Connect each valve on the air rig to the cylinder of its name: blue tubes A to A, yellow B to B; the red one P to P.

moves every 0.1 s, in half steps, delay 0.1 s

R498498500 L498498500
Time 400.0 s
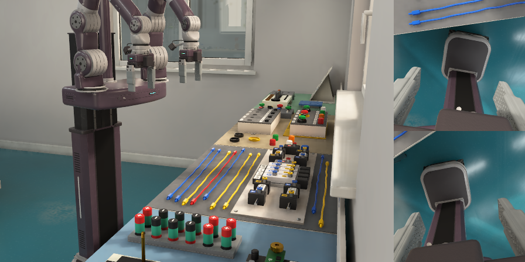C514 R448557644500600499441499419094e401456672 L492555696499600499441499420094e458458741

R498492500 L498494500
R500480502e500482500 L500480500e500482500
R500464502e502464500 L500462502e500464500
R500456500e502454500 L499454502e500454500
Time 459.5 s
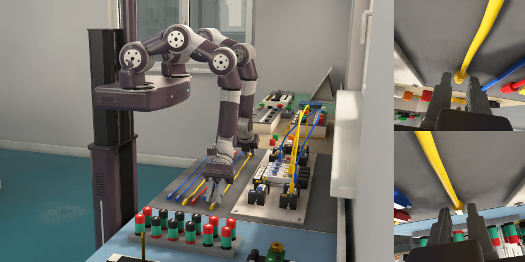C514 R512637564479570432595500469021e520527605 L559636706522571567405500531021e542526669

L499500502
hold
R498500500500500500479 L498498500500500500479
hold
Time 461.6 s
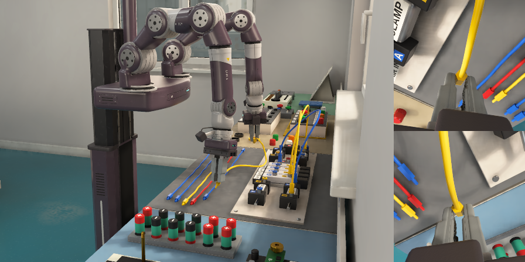C514 R516618565496599485579494439012e506492582 L562617694507599516401508493012e543492689

R507478511518518473500 L503480462468480487500
R507482511518518473500 L503482462470480487500
R508482508518518473500 L503482460470480487500
R508484506518516473500 L507482459470480487500
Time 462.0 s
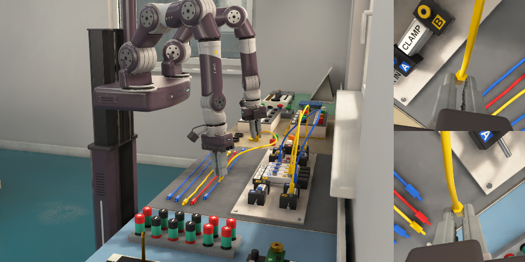C514 R518613567514599498568489428012e498488578 L563613686515599495404513476012e536489694

R508486508518516473500 L508484459470482487500
R508486508518516471500 L508486459471482484500
R509488512516516471500 L509488454471480484500
R510488516516516471500 L508488447470480487500
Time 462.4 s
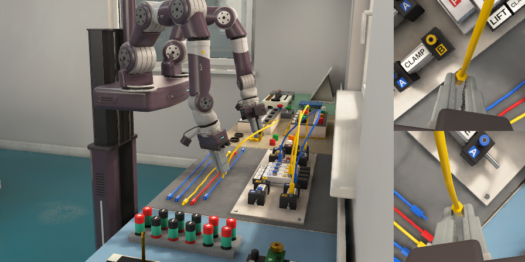C514 R520610568534594508556486418012e491487574 L565610677526594477410515459012e526491696

R514490525516518473500 L507490436470482487500
R518492533518518473500 L506492424470482485500
R525496545519518475500 L505496412470480487500e483526463
R532498554519516475500 L507498402472480488500
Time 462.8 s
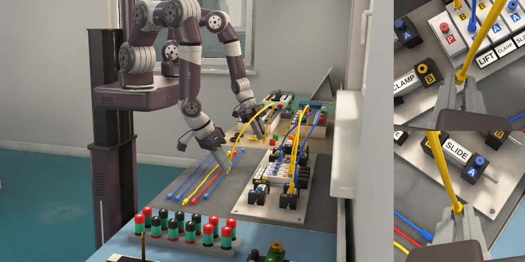C514 R524608573553584512542487410012e488490572 L566608663540584463419514444012e518496694

R543502557518516479500 L512502396475480492500e509528436
R551506558517516484500 L520506396476480495500
R564514552516518490500 L533514399479482499500
R573518546515516494500 L543520405484482502500
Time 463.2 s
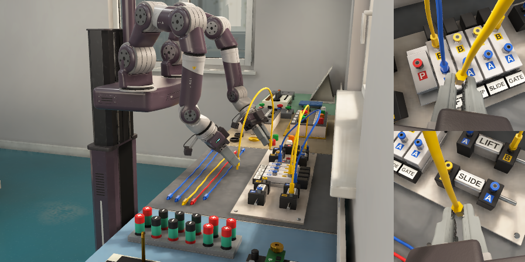C514 R533609584566573515529493405012e494497576 L569609642551573455429507430012e519502682

R577520537510510498500 L550522418
R577520529 L555522431496496501500
R567518521 L550520451
R553514514 L539516466
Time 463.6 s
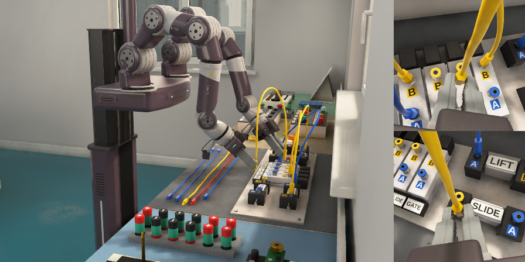C514 R549613591569571514521499402012e504503585 L580613624554571454435500424012e522512672

R529508507 L522510482
R509500504500500500500
hold
hold
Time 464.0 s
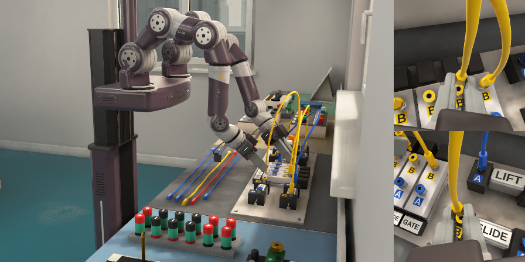C514 R556616592569571514521500402012e508506589 L586616619554570454435500424012e525517669

hold
hold
hold
hold
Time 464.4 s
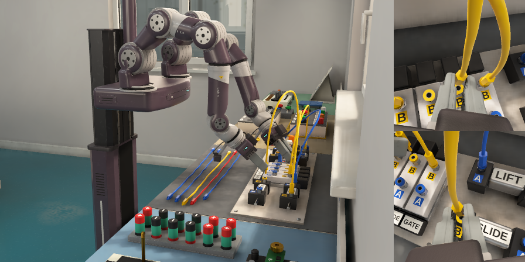C514 R556616592569571514521500402012e508506589 L586616619554570454435500424012e525517669

hold
hold
R497506503 L492500502
R494514501502500501500 L486502503
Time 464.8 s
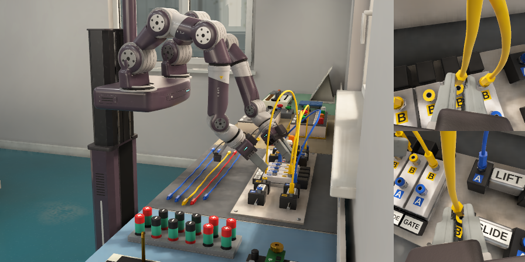C514 R556616593569571514521500402012e508506589 L585616619554570454435500424012e525517669

R494510501 L488506503
R496502501500500500500 L496506501
R499504502 L498508500
R499508502 L499510502
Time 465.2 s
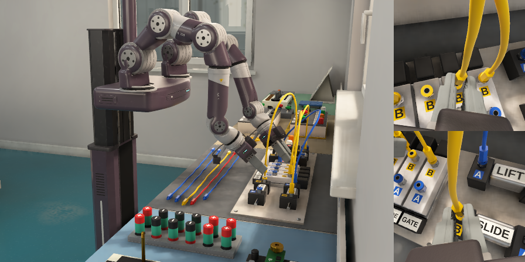C514 R556618593569571515521501402012e508507588 L584617619554570454435500424012e524517669

R499512502 L499512502
R498514500 L499514502
R498514500 L498516500
R498518500499500504500 L496518501502500501500
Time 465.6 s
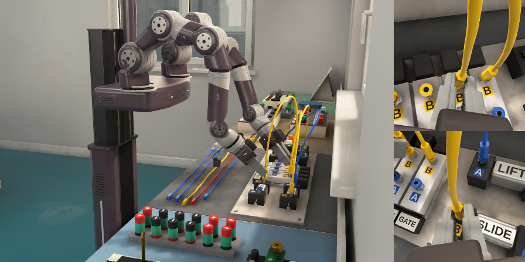C514 R556620593569570515521500402012e509510588 L584620619554570454435500424012e525520669

R496524501 L497522503503500505500
R496524501499500506500 L495524503
R499526502 L497526503
R500524502498500509500 L498526500505500505500
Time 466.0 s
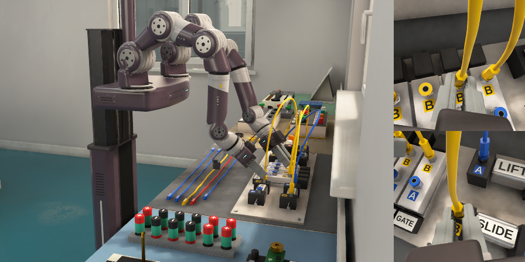C514 R556622593569571515521500402012e509512587 L584621619555570453435500424012e525522669

R498520500 L497526503506500507500
R494520501 L495524503
R496522501 L497524503
R499522502 L498524500506500507500
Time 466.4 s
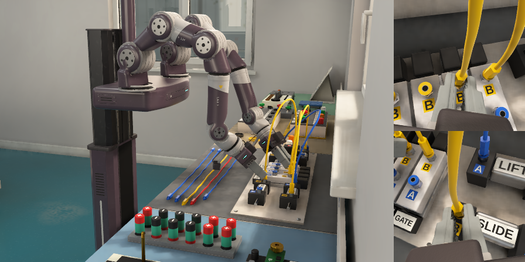C514 R556623593569571515521500402012e509513587 L584622619555570454436500424012e525523668

R499524502
R498522500 L497522503
R498516500 L497516503503502505500
R499508502501500506500 L498508500503502503500
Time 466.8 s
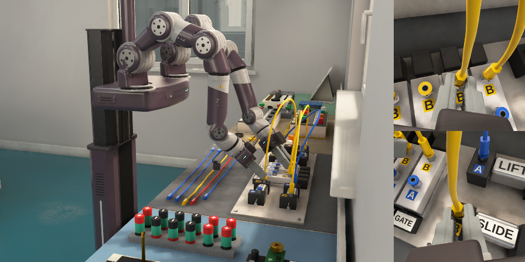C514 R556623593569571515521500402012e510513587 L584622619555570454436500424012e525523668

R499502502500500502500 L498502500502500501500
R499498502 L498496500500500500500
R499496502500500500500
hold
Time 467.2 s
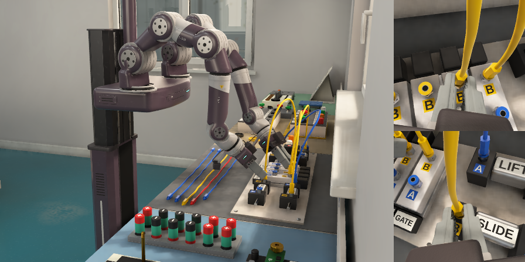C514 R556623593569571515521500402012e509512588 L584622619554570454435500424012e525522669

hold
R500496502500500500510 L498496500500500500510
R500496502500500500509 L498496500500500500509
hold
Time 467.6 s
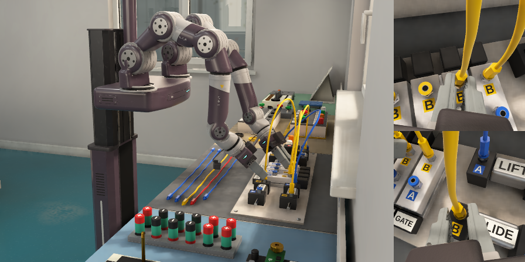C514 R556622593569571515521500402022e509512588 L584622619554570454435500424012e525522669

hold
hold
hold
R494496499 L493496506
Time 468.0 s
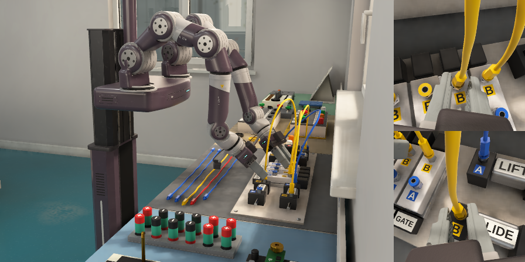C514 R556622593569571515521500402021e509512588 L584622619554570454435500424021e525522669

R477484497 L481484517
R459470492 L468470528
R444462489501498504500 L456464540505502503500
R439464488500494508500 L453464544512506507500
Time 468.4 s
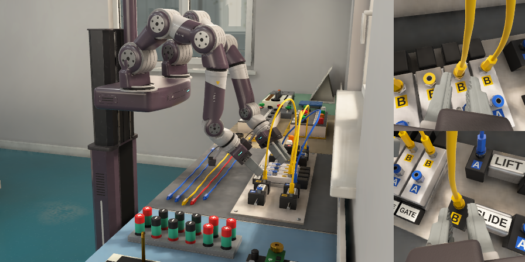C514 R550618591568571515521500402021e507509586 L580618623554570454435500424021e523517670

R448470490500490516500 L459470541519510512500
R463478493499486521500 L470478536527514516500
R470482495495484524500 L478484536529518518500
R470486495492482527500 L479486540531518517500
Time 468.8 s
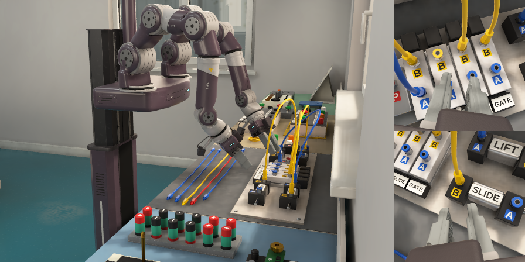C514 R540613589558579520529503404021e502499582 L572612631544581461429505430021e521505673

R468488497488482528500 L476488545530518515500
R468488497484480527500 L475488551531518517500
R468490497481480525500 L477494559531518517500
R471494499479480526500 L478496563530520515500
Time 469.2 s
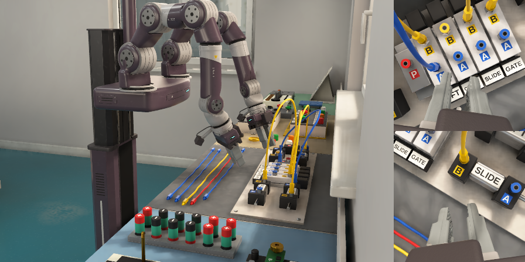C514 R534610588540590519541501409021e501490584 L568610640530592475419510442021e524496674

R471498499478482526500 L480498569530520513500
R473500500478482526500 L481500573528518514500
R472500503477480524500 L481502575528518512500
R474502502477482524500 L484504576526518512500
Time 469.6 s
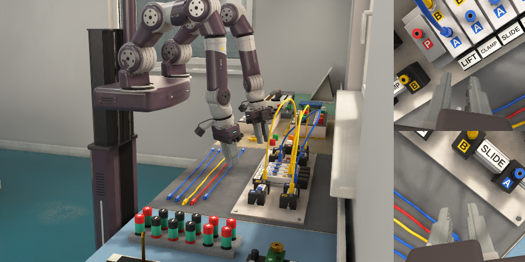C514 R528610588520598508554496416021e503485589 L564609654518598491411513456021e532488673

R474504502475482523500 L484506578525518510500
R474508502475482523500 L483508580527518510500
R476508502475482523500 L484506578527518508500
R476508502473482523500 L486506579525518508500
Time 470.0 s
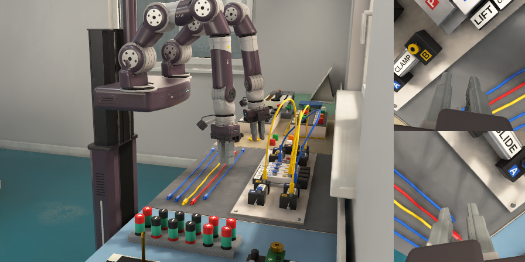C514 R523611588504600492565492425021e506485597 L561611670511599507405513471021e536487676

R478508501474482521500 L486508579525518508500
R476510504474484521500 L484510578525520508500
R476512502475484523500 L484510578526520506500
R476514502473484523500 L484512578526520506500
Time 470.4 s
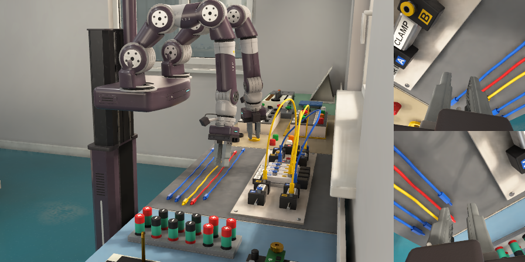C514 R519614588490596473576490436021e511489606 L559613686507597523401510487021e537489680

R478514501474482521500 L484512576528520504500
R478514501474482521500 L482514577528520504500
R475518500474482521500 L481516575530520503500
R475522500476482520500 L483520572530522505500
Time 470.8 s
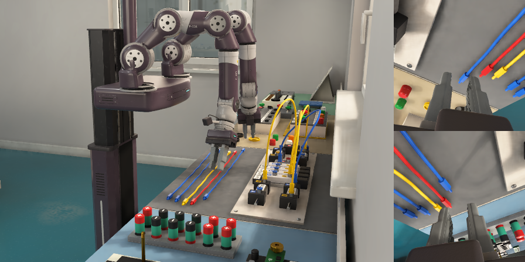C514 R514617588480586454585492448021e516497615 L556616702509591540400508503021e538494684

R477526499478482518500 L483524566532524503500
R481530498480482517500 L484530560533522500500
R483536496483482514500 L486538551533522498500
R485542496488482511500 L488546542531522499500
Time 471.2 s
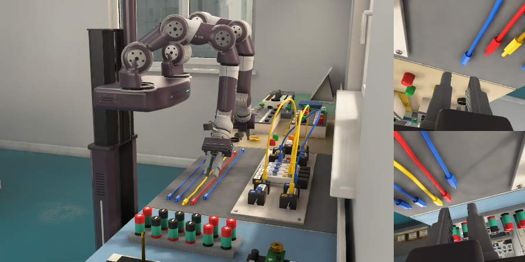C514 R510623588476575438592497461021e519509624 L553622716515580558402503520021e539504684

R488544495494486508500 L491548529524516498500
R490544494497490503500 L495546520516510498500
R495528495 L496528509508506498500
hold
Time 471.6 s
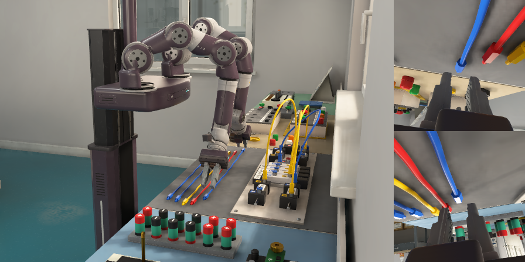C514 R508632587478570432595500469021e520521627 L552631722521571567405500530021e540520682

hold
R498498500 L498498500500500500500
hold
hold
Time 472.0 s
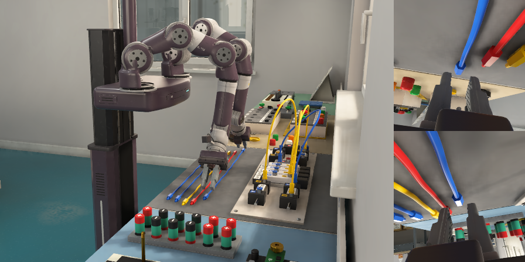C514 R508633587478571433595500469021e520522627 L552632722522571567405500531021e540522682

R495512489 L503512514
R490522478e509524479 L506524525e507514513
R491520480500498500500 L506522523
R492514485 L504514516
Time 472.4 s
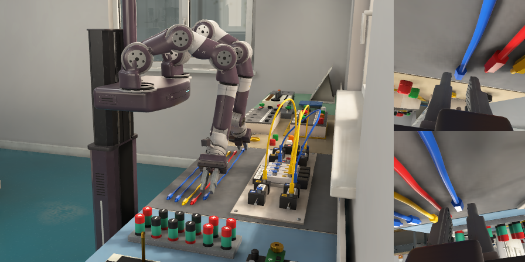C514 R507636584478571433595500469021e521525625 L553635725522571567405500531021e541524685

R496506493 L502506508
R497502495
R498500499 L498500500
hold
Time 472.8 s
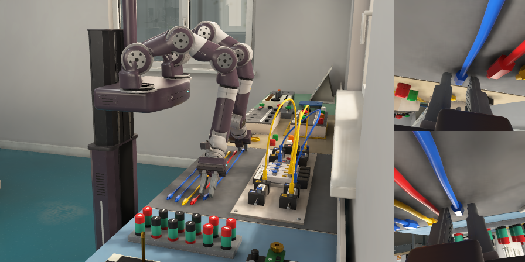C514 R507637583479571432595500470021e521527623 L553636727522571567405500531021e542527687

hold
R498498500500500500479 L498498499500500500479
hold
hold
L498498500
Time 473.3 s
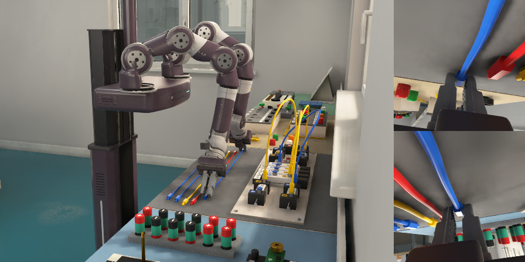C514 R507637583479571432595500470012e521527623 L553637727522571567405500531012e542527687

R500496498502502500500 L498496500498500499500
R500480500507504496500 L500480498491496498500
R502462501515508494500 L501462496483492498500
R504454501522512490500 L505452495474488496500
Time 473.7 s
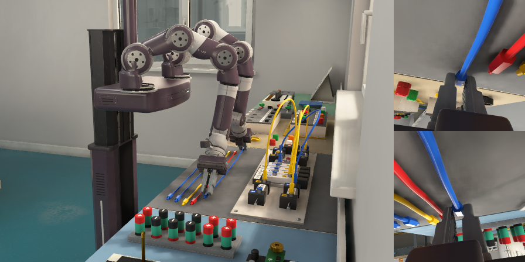C514 R507635583479573436595500468012e521525622 L554634726522573565404502529012e542524688

R507454502526516488500 L509454494468484495500
R511456503527518485500 L512456491466482496500
R514458505527520485500 L515458486464484494500
R518462506527520483500 L519462483464484494500
